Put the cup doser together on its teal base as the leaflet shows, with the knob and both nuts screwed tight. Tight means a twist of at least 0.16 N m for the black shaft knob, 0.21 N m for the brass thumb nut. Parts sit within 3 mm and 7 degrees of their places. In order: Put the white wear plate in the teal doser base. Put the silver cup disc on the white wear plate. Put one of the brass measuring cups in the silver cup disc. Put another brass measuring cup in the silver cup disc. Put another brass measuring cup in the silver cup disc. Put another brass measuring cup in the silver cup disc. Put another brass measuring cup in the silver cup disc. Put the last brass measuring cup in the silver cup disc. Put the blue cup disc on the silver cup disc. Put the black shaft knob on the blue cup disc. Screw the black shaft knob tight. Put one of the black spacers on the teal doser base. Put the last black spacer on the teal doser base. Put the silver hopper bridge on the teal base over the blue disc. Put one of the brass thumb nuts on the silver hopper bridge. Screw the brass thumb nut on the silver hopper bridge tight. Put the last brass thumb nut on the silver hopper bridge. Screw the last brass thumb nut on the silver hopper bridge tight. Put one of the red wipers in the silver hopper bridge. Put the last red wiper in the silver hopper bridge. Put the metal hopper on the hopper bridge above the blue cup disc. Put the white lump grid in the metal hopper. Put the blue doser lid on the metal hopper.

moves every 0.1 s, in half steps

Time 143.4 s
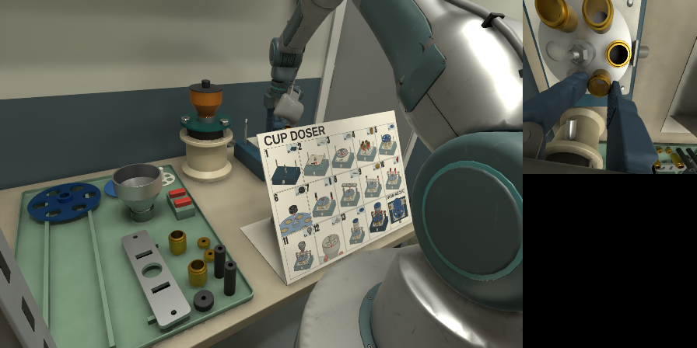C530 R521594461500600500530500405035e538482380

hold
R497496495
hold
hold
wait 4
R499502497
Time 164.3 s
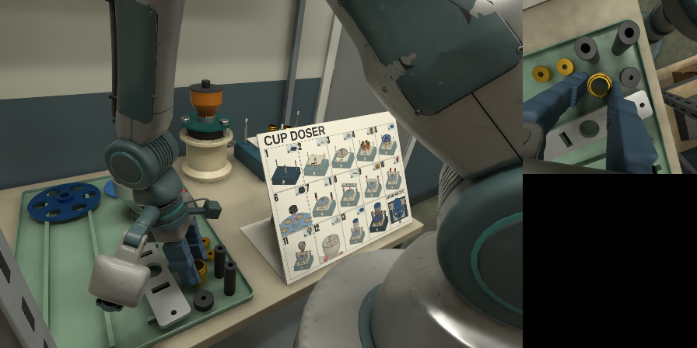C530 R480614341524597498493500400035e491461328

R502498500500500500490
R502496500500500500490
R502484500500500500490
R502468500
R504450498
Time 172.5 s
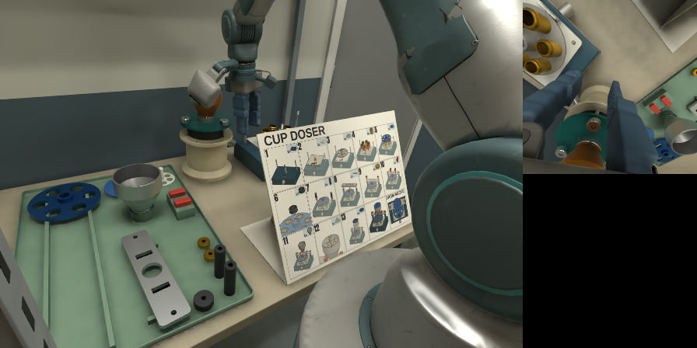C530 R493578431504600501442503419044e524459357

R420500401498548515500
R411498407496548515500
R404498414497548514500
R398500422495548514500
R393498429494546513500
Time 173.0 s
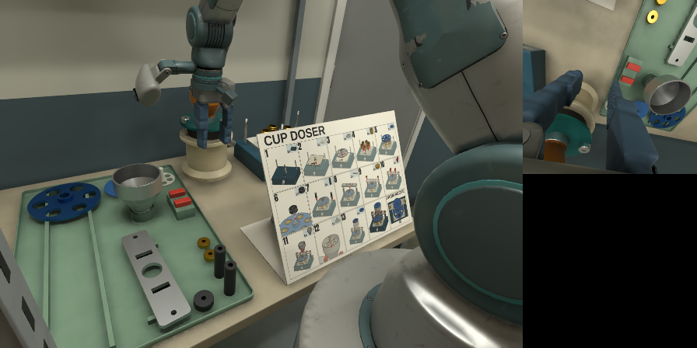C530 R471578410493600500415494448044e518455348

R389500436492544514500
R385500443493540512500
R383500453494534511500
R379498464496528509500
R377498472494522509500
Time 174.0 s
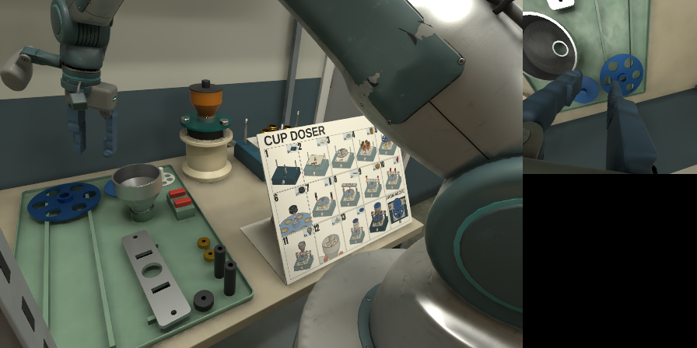C530 R408579395481598498402481490044e488475344

R384516510
R418550508
R456582504
R484588504
R494572502
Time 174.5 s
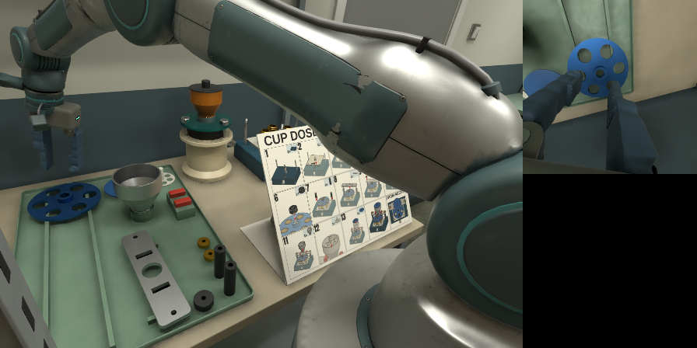C530 R389594397481598498402481490044e476501346

R498548500
R500528498
R502512500
R502502500
hold
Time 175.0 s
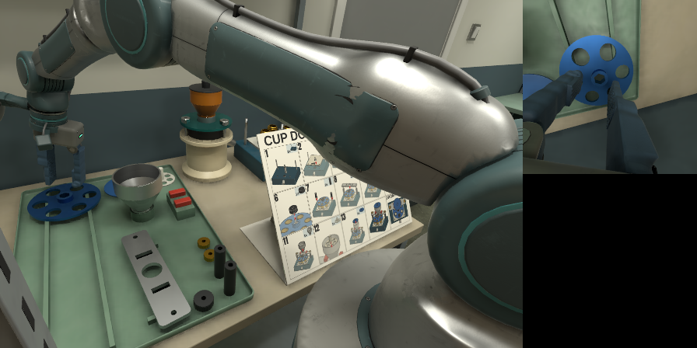C530 R388602397480598498403480490044e475506347

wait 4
R508496500
hold
hold
R504496500
hold
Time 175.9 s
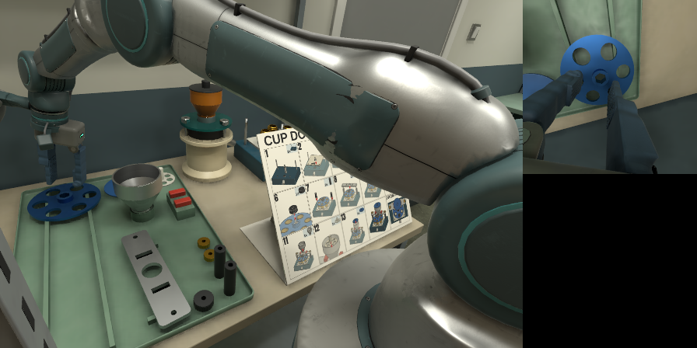C530 R388601397480598498403480489044e475506347

hold
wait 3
R502510498
R500526498500502500500
R496540498
R494544498
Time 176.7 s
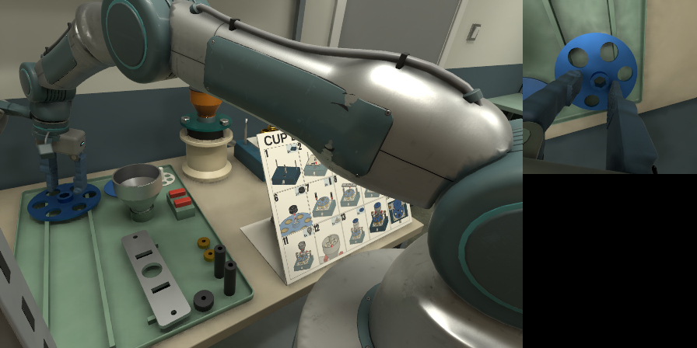C530 R387608397481598498402481490044e474510347

R496536498
R500522498
R502506498
R504502498
hold
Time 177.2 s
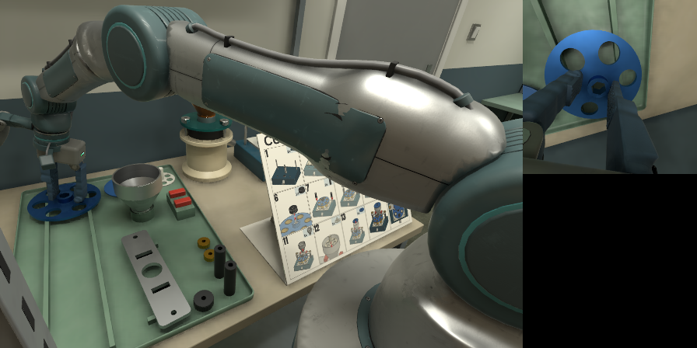C530 R386613397481598498402481490044e473516348

R504496500500500500460
R504496500500500500460
R504496498500500500460
R504496498500500502462
hold
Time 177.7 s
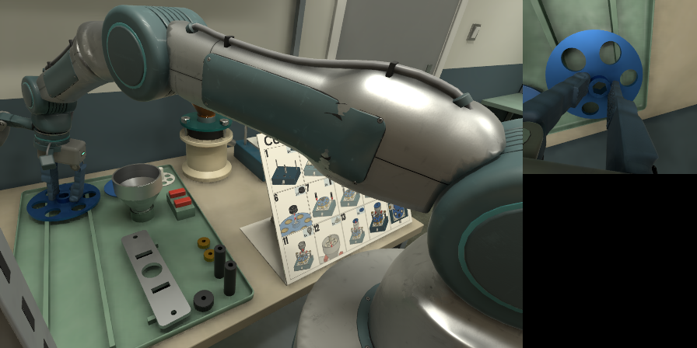C530 R386613397480598498402480490033e473516348

hold
R504488498
R504474498
R504456500
R504442500
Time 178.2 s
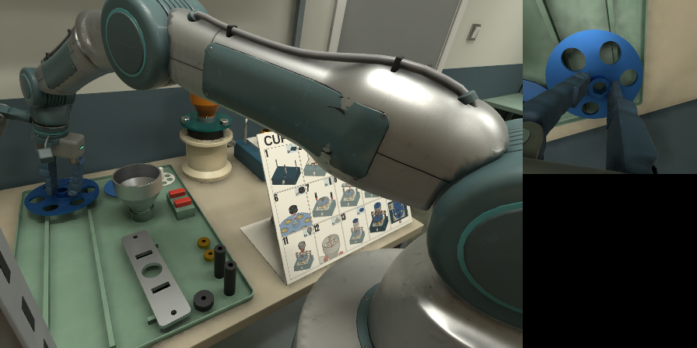C530 R386607397480598498403480490033e474512348

R504442498
R504456498
R504474498
hold
hold
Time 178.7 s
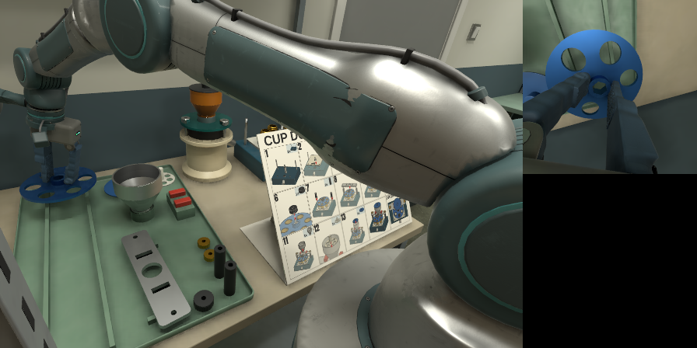C530 R386600397480598498403480490033e474507347

hold
R512482502
R524464506500502500500
R546434511500506500500
R566416517500508498500
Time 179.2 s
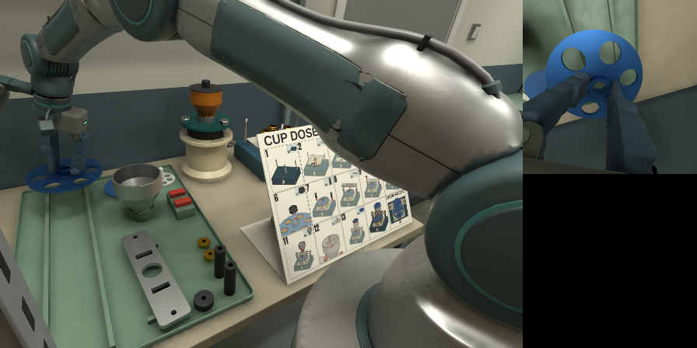C530 R394589400480598499402480494033e480492347

R585406521500508498500
R597414521500510498500
R610428521500510498500
R618440518498510498500
R622450517498510498500
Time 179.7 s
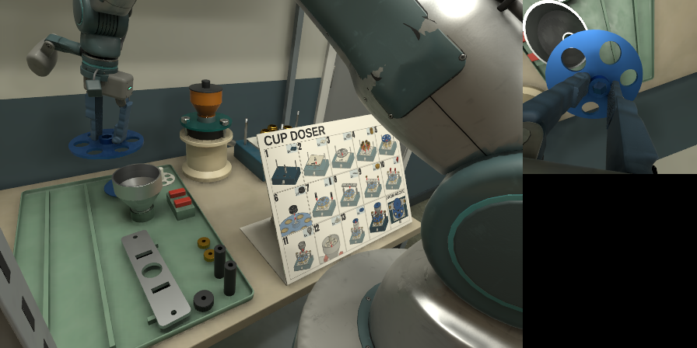C530 R419573404480598500402480502033e494471346

R625454517500510498500
R626456516499508496500
R626456516499508496500
R627458518500510498500
R626460521500510498500
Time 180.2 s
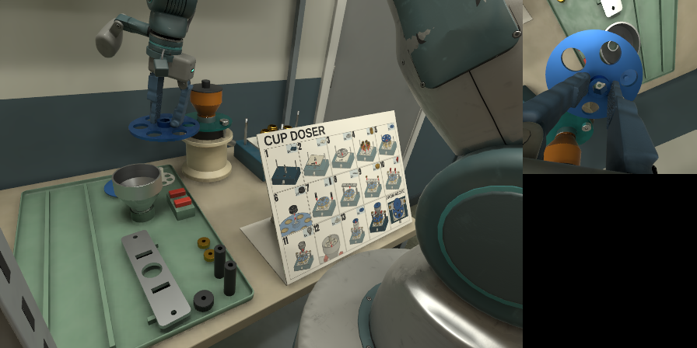C530 R452562409480598502403480510033e514453343

R626464527500510498500
R625472535499510496500
R623480546500510498500
R620486553499510498500
R616494562499510498500
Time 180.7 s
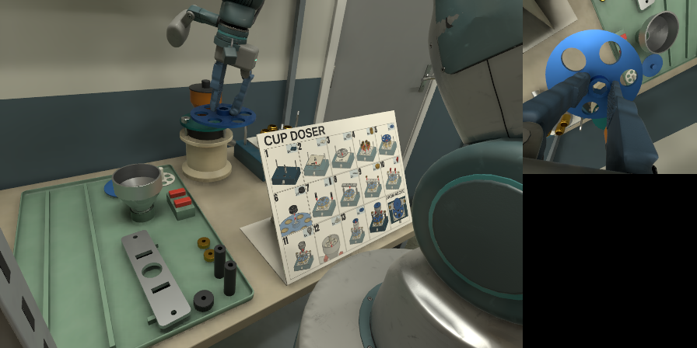C530 R484557420481598504404480519033e531446343

R611500568499510498500
R602508580499510498500
R594516588499510498500
R580526596501510497500
R567534603502510499500
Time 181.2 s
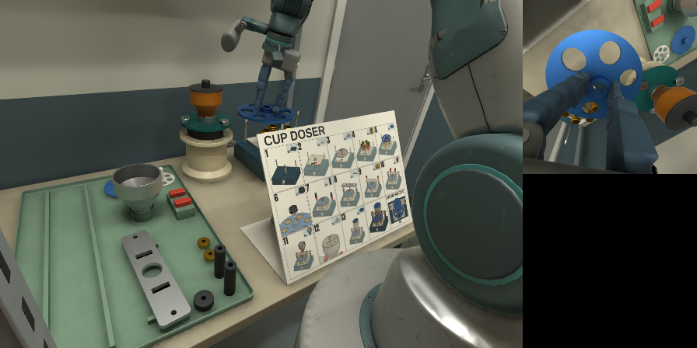C530 R508562443482598504406481528032e540453356

R554540608502510499500
R547544610502510499500
R540544609502510499500
R537544602504510500500
R531538587504508500500
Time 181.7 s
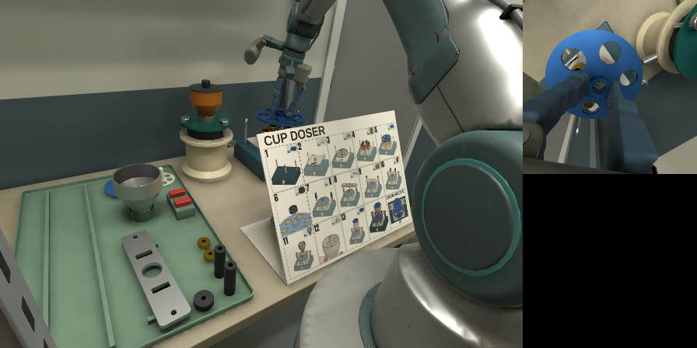C530 R520574471482598506409481536033e544475377

R523530567503506501500
R514524540502504499500
R504520516
R498510501
R498500496
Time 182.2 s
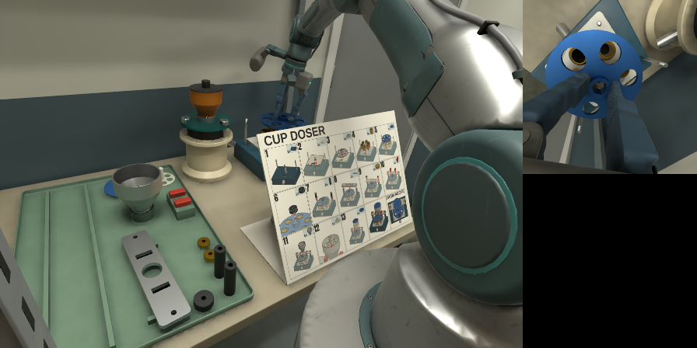C530 R523580479482598507410481538033e545488384

hold
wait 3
R498496496
R495496496
hold
hold
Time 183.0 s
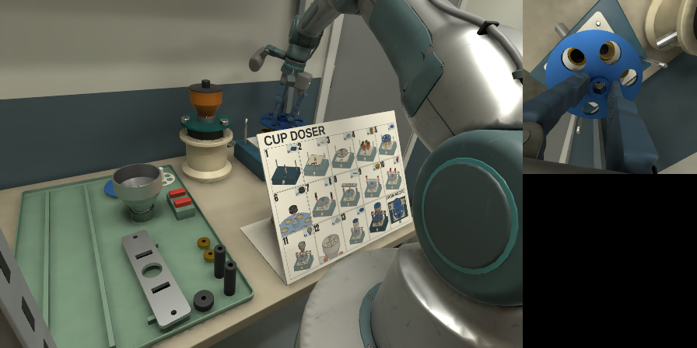C530 R522580479482598507409481538033e545488384

R500494496
hold
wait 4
R500510496
R500524496
R500528496
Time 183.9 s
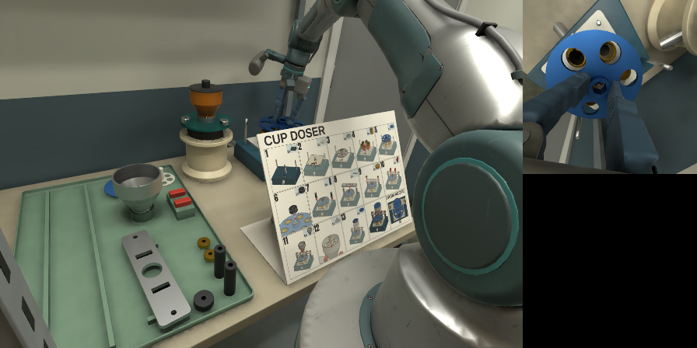C530 R522584479482598507409481538032e545489384

R501520497503500501500
R501516497
R502514495
R500514496
R500510496
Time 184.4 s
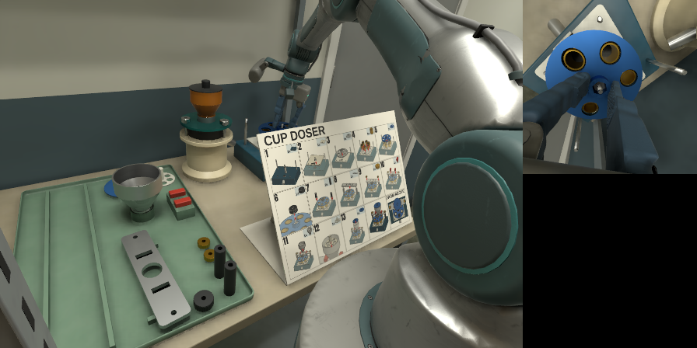C530 R522589479482598508410480538033e545490385

R500504496
hold
hold
R500498496500500500515
R500498496500500500509
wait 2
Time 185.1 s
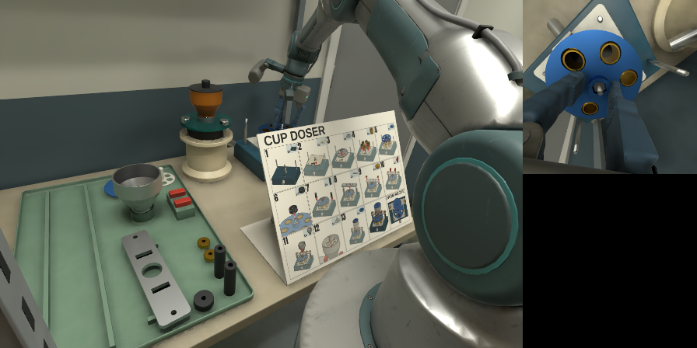C530 R522589479482598508409480538041e545491385

hold
R501498497
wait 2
E506508
R501498497500500500500 E523532
E547565
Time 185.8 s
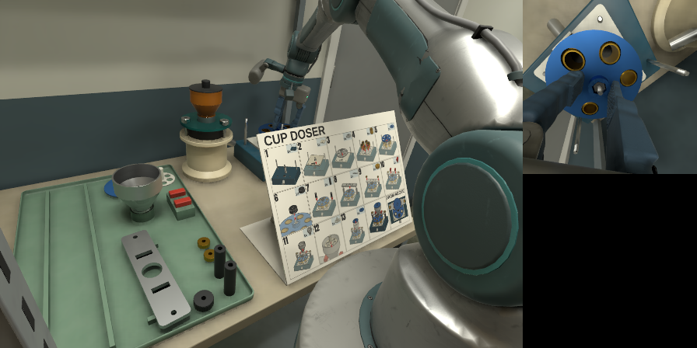C530 R522589479482598508410480538041e545491385

E570597
E584617
E586619
E574602
E551570
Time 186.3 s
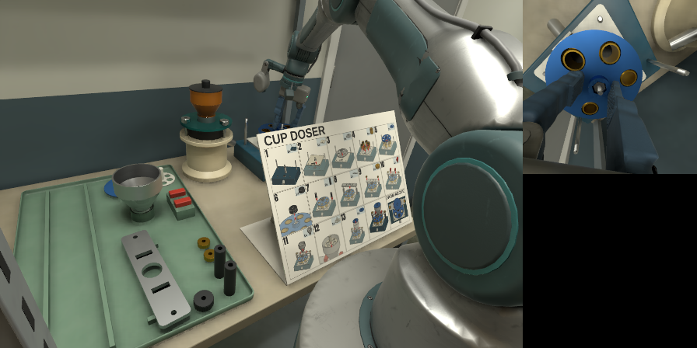C530 R522589479482598508410480538041e545491385

hold
hold
hold
hold
hold
hold
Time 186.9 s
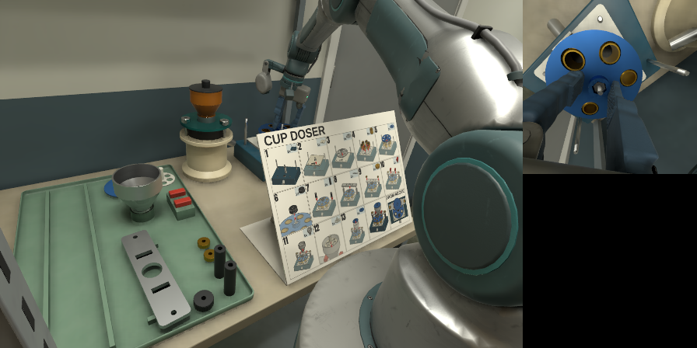C530 R522589479482598508410480538041e545491385

R499482498
R499462498
R499430498501492497500
R497408493500480496500
R487398473502464493500
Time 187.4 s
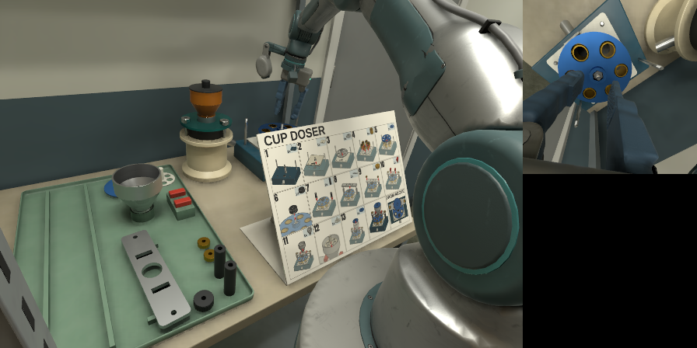C530 R522575478483598506406482529042e545487383

R477410446499454490505
R461446415499452490500
R452486394499456492500
R447506382497458492500
R449508382496458492500
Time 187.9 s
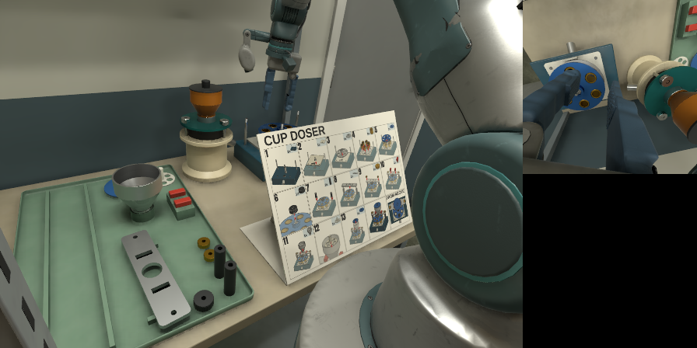C530 R511567454490600501401490488047e539467370

R452506380495458494500
R455506379495458495500
R460508379495458495503
R460508377496458494503
R465508377493458495503
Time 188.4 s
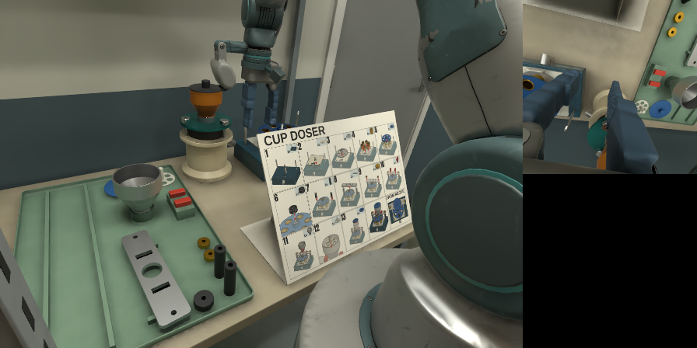C530 R499569423496600495413495451049e532453354

R467506375493458496497
R469508375492460498500
R469508376491460499500
R472508376491458498500
R475506374492458497500
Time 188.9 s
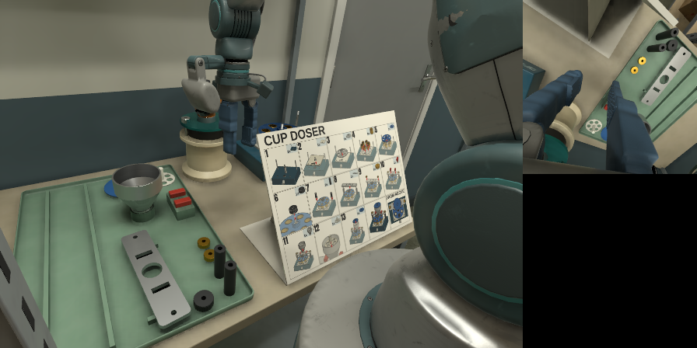C530 R491572390502599489438493422044e528444339

R478506374490458498500
R480508374490458500500
R483508374488460500500
R489508373487460500500
R491508374487460501500
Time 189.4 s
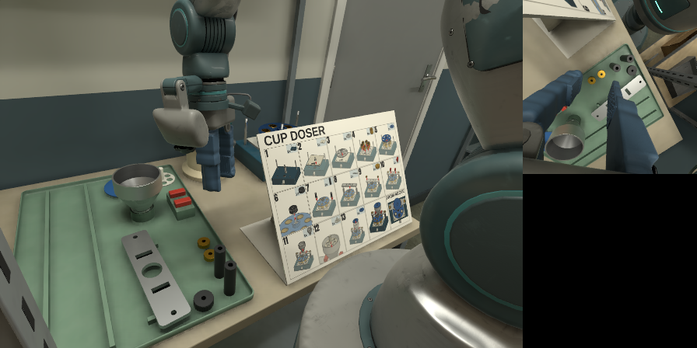C530 R487575357509598483471486405044e525439326

R492512374488458502500
R492532385486456503500
R495556402484452502500
R498584440482454503500
R499600474484462504500
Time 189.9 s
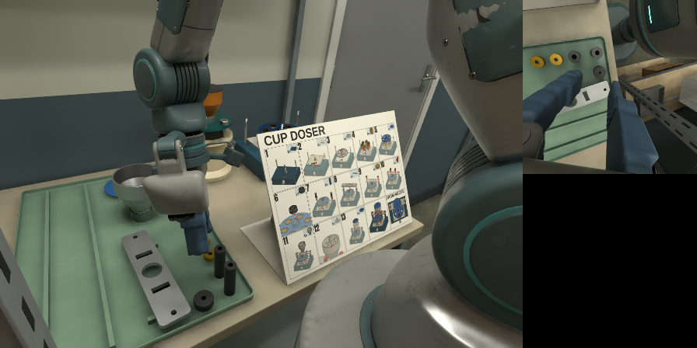C530 R485589333516596476512474404044e514442321

R503594492488472503500
R505574493493482503500
R508548492497492503500
R508528492
R505512497
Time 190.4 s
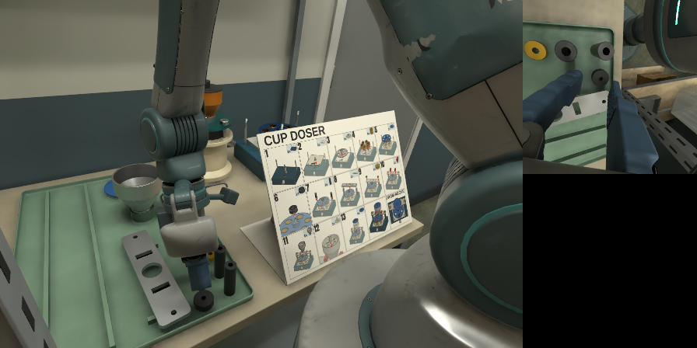C530 R486605331518595474523470407044e501454330

hold
hold
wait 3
R504498501
R506498502
hold
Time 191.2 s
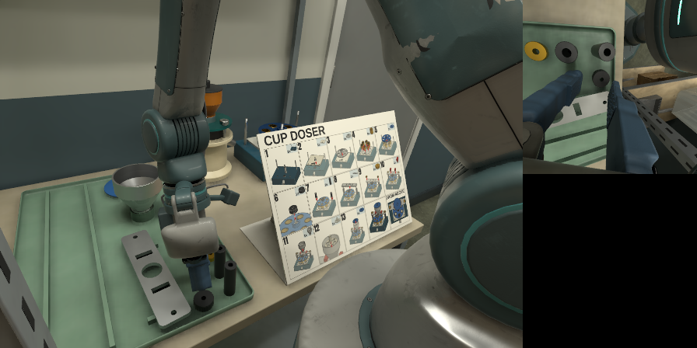C530 R486605332517595474523470407044e501454331

hold
hold
R504510495
R507524490
R511538484
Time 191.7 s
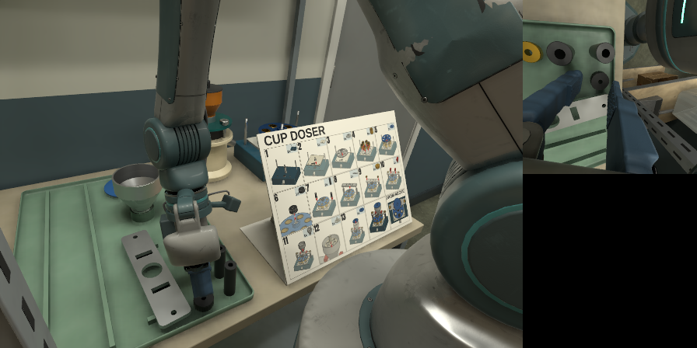C530 R487609331517595474523470407044e499456331

R511542484
R510534488
R505522495
R502510499
R502502499
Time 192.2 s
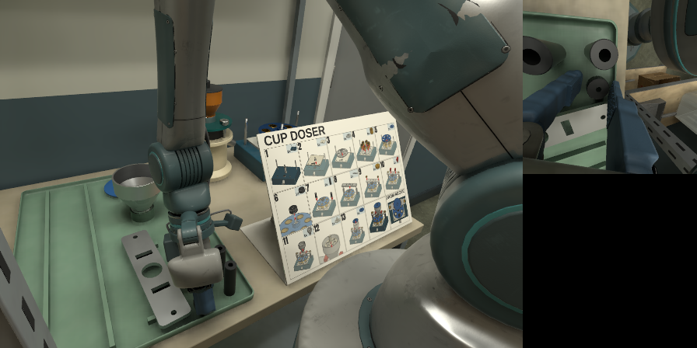C530 R488616329517595474523470407044e494462334

hold
R502498499502498501460
R502498501500498500460
R502498499500500500460
R502498499500502500490
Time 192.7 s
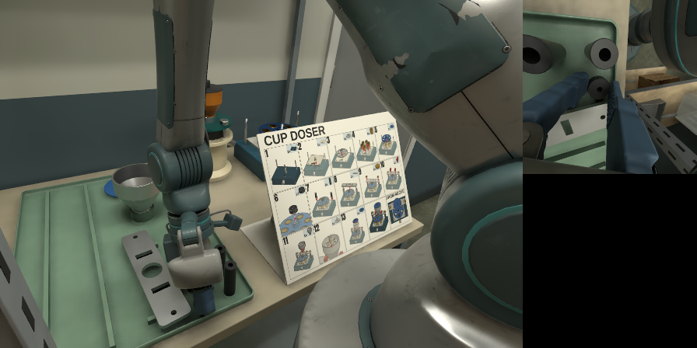C530 R488616329517595474523471407034e494462334

R502494499500500500490
R502484501500500500490
R502468501
R502452499
R502444499
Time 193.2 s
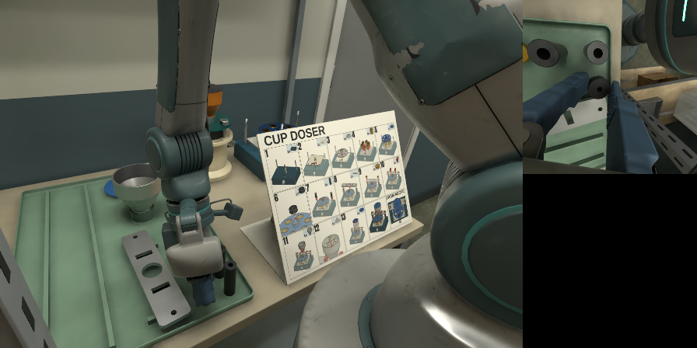C530 R488609329517595475523471407034e498457331

R502454499
R502470501
R502484501
R502494501
hold
hold
